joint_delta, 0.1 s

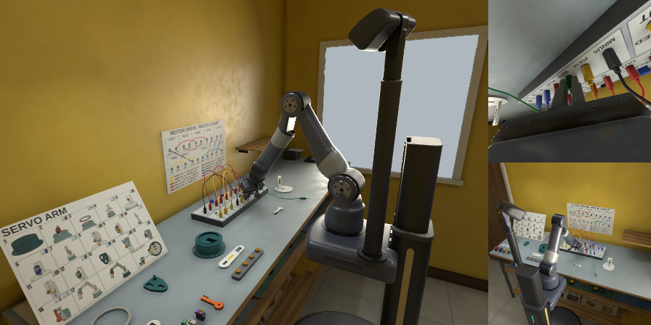R joints 5 41 105 -91 15 112, 555 -104 54, 52 -31 -79, 51 86 0, 11. Torso joints 525. Base. Camera -106 1036 606, 49 -83 -27, -87 -50 -3

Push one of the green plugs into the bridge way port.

R500499498526498475489 B500500500
